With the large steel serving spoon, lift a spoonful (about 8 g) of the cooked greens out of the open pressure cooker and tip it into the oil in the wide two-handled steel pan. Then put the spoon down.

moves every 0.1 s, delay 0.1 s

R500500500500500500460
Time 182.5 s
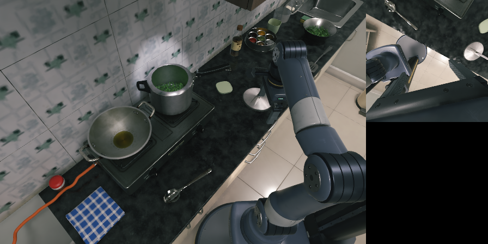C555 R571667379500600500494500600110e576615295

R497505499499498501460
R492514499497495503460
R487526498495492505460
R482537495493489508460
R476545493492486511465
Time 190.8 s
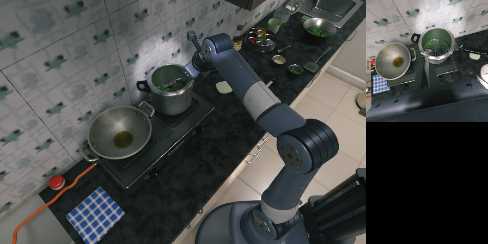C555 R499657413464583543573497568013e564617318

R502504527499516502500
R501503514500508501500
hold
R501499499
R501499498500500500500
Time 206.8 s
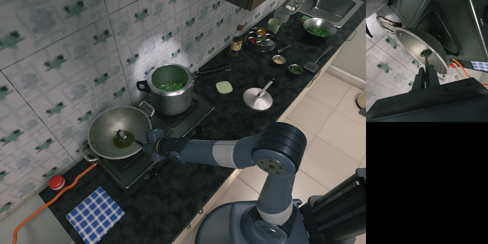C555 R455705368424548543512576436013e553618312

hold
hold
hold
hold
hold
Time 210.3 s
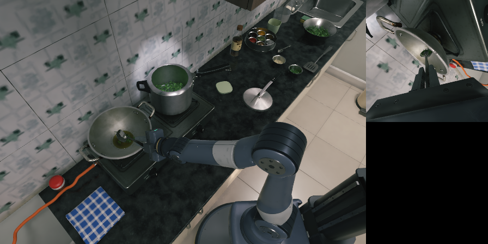C555 R455705368424548543512576436013e553618312

hold
hold
hold
hold
hold
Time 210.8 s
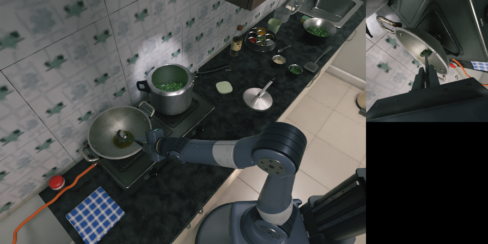C555 R455705368424548543512576436013e553618312

hold
hold
hold
hold
hold
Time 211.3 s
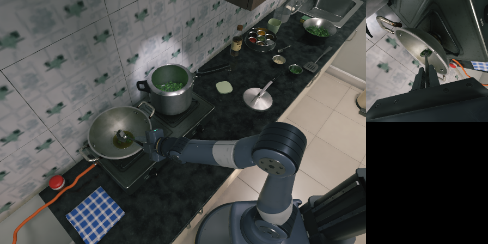C555 R455705368424548543512576436013e553618312

hold
hold
hold
hold
hold
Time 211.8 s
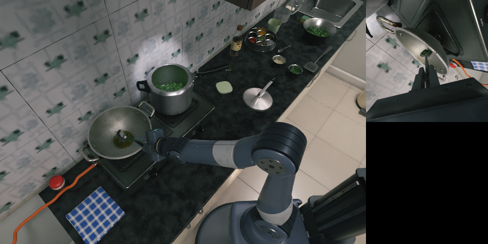C555 R455705368424548543512576436013e553618312

hold
hold
hold
hold
hold
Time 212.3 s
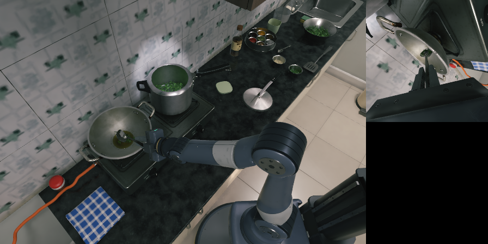C555 R455705368424548543512576436013e553618312

hold
hold
hold
hold
hold
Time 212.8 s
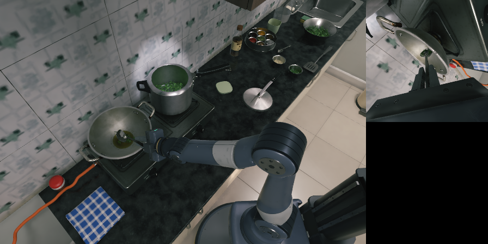C555 R455705368424548543512576436013e553618312

R505491499
R510482498501500499500
R519469496502500498500
R527460494503500497500
R537457491504500495500
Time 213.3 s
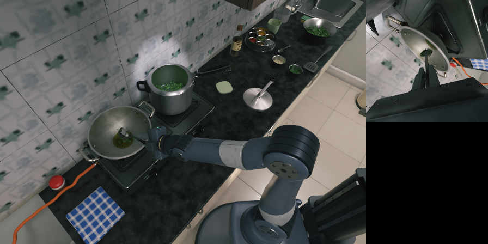C555 R460696366425549544514577437013e566615305

R543462488505501491500
R547474485505503486500
R549487484505504481500
R546506485504504475500
R539523488504504471500
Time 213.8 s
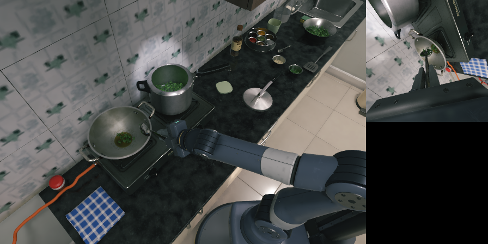C555 R485682359440562551532576443013e590616292

R527537492505503468500
R517546494505502466500
R509552495506501466500
R504555494507499467500
R502557493507497468500
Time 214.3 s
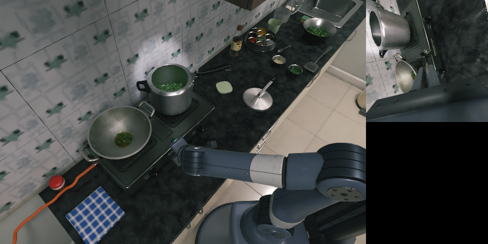C555 R496704354487579560569551448013e570615301

R501558492508495468500
R502557491509494469500
R504556491509493472500
R506551493507494478500
R506544494505495483500
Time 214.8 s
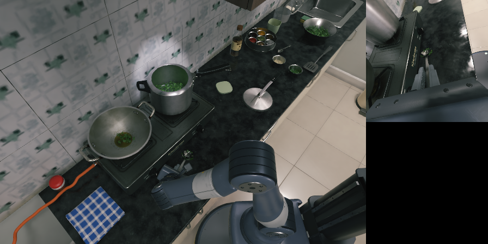C555 R498736350522564573592511462013e527628303

R503537493503497489500
R500533492502498495500
R499528492
R498527491
R497525492499500500500
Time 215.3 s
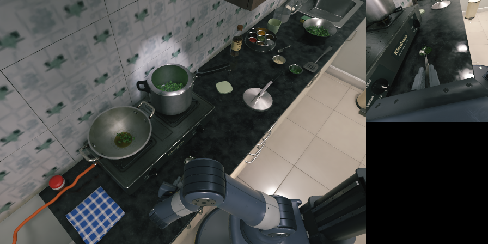C555 R498754346528557577594500466013e510643300

R498523494
R499519496
R500514498
R500510499
R500506499
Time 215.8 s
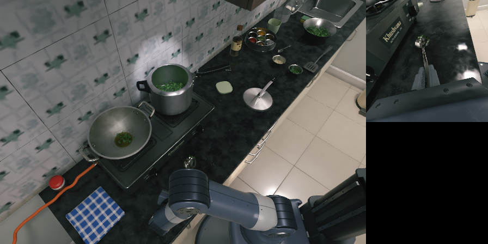C555 R497765343528557577594500466012e503650298

hold
hold
hold
hold
hold
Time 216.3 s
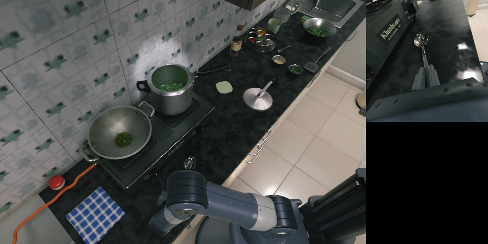C555 R497766343528557577594500466012e503651298

R501499501
hold
hold
hold
R501499500500500500521
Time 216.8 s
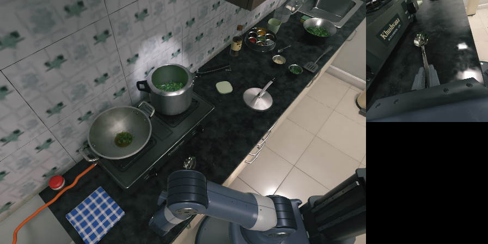C555 R497766343528558577594500466012e503650299

hold
hold
hold
hold
hold
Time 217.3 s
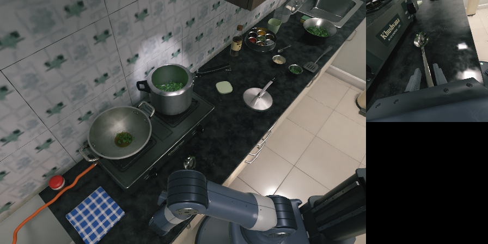C555 R497766343528557577594500466033e503650299

R501495500500500500540
R500486499500500500540
R500475498500500500540
R500464498500500500540
R500457497500500500540
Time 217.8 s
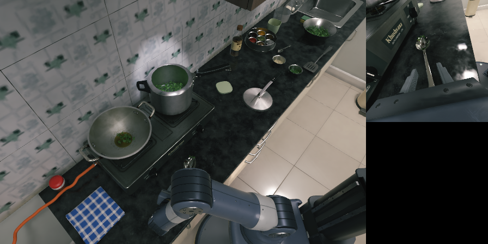C555 R497758342528557577594500466059e510642298

R500455497500500500540
R500460497500500500537
R501470498
R501482499
R501492500
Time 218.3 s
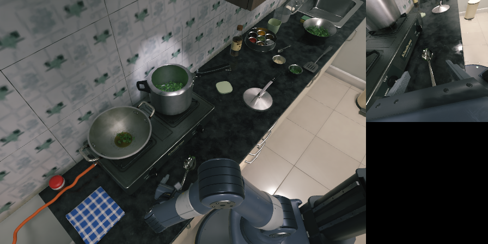C555 R497738341527558577594500467104e524631298

hold
hold
hold
hold
hold
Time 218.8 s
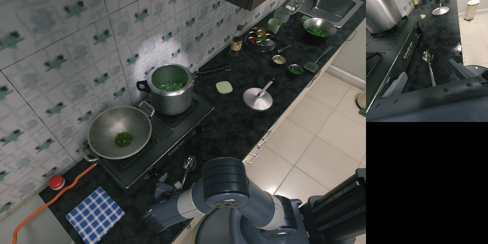C555 R497737341528558577594500466110e524630297

R500500500
hold
hold
hold
hold
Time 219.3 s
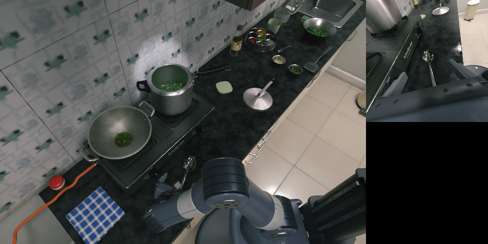C555 R497737341528558577594500466110e524631297

hold
hold
hold
hold
hold
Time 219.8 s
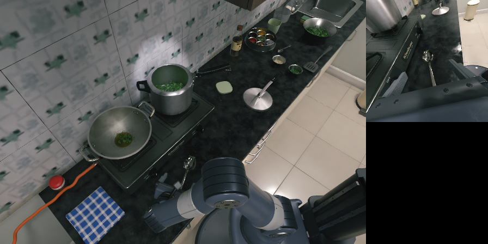C555 R497737341528558577594500466110e524631297

hold
hold
